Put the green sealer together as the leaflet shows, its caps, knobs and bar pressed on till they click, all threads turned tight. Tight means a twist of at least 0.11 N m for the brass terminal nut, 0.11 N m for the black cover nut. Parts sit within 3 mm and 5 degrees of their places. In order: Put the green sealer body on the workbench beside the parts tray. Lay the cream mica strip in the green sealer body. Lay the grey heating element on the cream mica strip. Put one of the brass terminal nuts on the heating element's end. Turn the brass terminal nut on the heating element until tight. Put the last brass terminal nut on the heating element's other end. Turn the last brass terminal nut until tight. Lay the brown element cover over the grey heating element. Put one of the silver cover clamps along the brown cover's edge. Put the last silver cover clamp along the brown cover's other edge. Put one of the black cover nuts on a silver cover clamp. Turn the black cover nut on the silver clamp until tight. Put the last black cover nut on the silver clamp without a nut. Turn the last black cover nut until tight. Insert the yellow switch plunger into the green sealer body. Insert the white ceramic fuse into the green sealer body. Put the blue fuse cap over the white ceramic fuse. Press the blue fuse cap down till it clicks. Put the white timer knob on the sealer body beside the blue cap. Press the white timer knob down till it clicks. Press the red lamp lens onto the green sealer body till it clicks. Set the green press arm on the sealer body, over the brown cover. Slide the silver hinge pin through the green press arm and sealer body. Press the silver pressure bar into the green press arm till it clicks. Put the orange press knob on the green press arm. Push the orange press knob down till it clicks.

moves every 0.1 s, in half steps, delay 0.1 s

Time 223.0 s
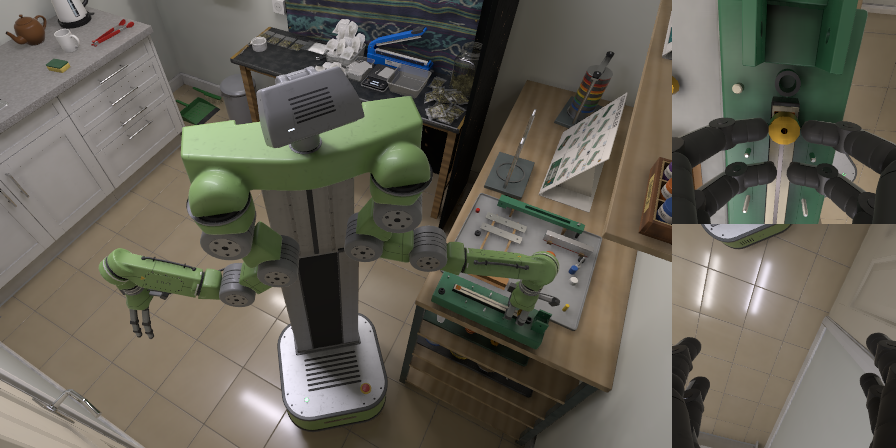C552 R351804398500600500487500401126t518426647i518574647m482574647r482426647e424766398 L627822406499600500456500410022t518519631i518481631m482490631r482508631e552747414

Lm500505500r500496500
Lm500505500
Lt500486494i500518490m500516489r500484489
Lt500496500i500503499m500503499r500498499
Lt500497500i500503499m500504498r500496498
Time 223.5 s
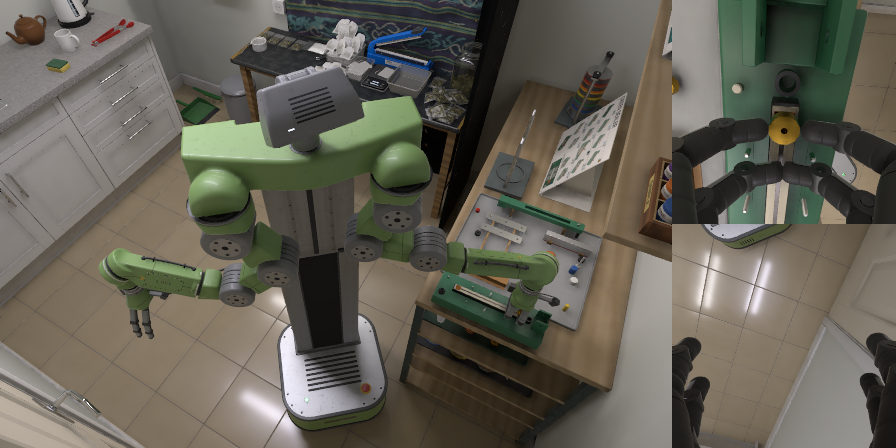C552 R351804398500600500487500401126t518426647i518574647m482574647r482426647e424766398 L627822406499600500456500410017t518516630i518483630m482494631r482505631e552747414

Lt500486492i500520488m500521485r500480485
Lt500476482i500534472m500532468r500468468e491546500
Lt501472477i500538463m500536458r500464458e491546500
L501498502500508500500
L505498506499548498500t499472476i500540462m500537459r500463459
L510500511499584498500
